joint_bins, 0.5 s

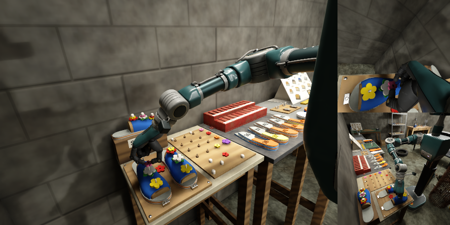R joints 85 11 -103 96 60 -46 40, 476 195 99, 0 0 -100, 52 86 0, 11, tips 17 28 107, 18 63 108, 6 44 64, -10 41 57, -22 41 52. Torso joints 724. Base. Camera 39 289 419, 87 -38 -32, -42 -90 -10

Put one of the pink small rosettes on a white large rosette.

127 126 124 126 125 132 130 18 128 128 128 128 128 128 128 128 128 128 128 128 128 128 128 129 128 128 128
